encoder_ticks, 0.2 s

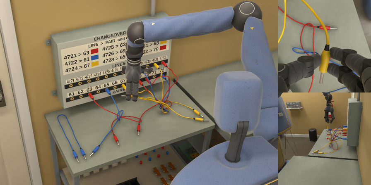R joints 123 23 -117 98 -71 28 13, 787 -75 214, 1 3 -100, -86 50 0, 9, tips 0 -16 176, 15 16 178, -15 14 178. Torso joints 597. Base. Camera -484 616 1312, 69 -40 -60, -48 -88 3
3451,2311,714,3167,1240,2363,2197,9,0,-16,176,15,16,178,-15,14,178,597,0,0,2048

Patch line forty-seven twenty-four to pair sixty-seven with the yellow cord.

3451,2265,709,3110,1243,2375,2374,0,0,5,167,15,-1,171,-15,-3,171,597,0,0,2048
